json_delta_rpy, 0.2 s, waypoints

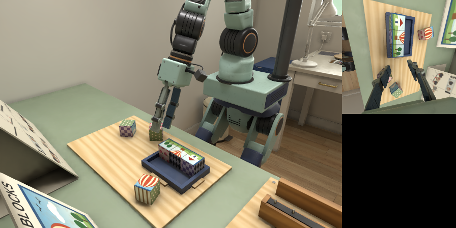R 455 23 109, 36 -6 -93, 90 28 33, 58. Base. Camera 860 475 453, -62 -64 -46, -71 71 -2

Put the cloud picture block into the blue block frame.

{"arm": {"position": {"x": -3.6, "y": -21.3, "z": -1.0}, "rotation": {"roll": -8.4, "pitch": -1.8, "yaw": 3.6}, "grip": 0.44}, "base": {"forward": -0.2, "left": -0.2, "turn_left": 0.0}}
